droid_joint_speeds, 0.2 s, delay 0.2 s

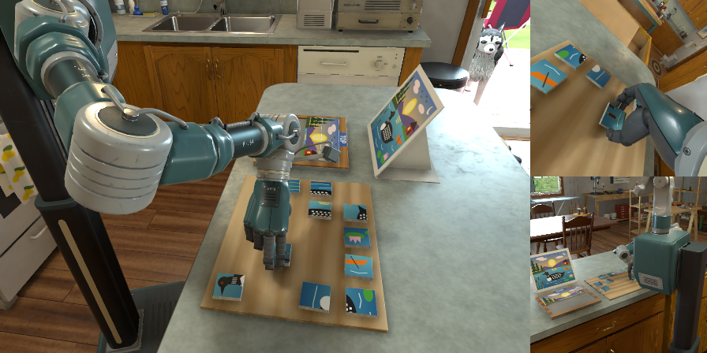R joints 67 69 -93 112 58 -106 156, 389 -381 963, -1 -1 -100, -34 -94 1, 46, tips 15 14 124, 24 74 125, 6 75 125, -9 40 62, -21 39 57. Torso joints 822. Base. Camera 287 -835 1472, 15 80 -58, 98 -20 -2

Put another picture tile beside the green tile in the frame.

[0.24, -0.16, -0.20, 0.27, -0.16, -0.03, -0.28, 0.68, -0.003, -0.004, 0.005, 0.000, 0.000, 0.000, 0.000, 0.000, 0.000, -0.002, 0.000, -0.006, -0.002, -0.002, -0.005, -0.002, 0.000, 0.000, 0.00]
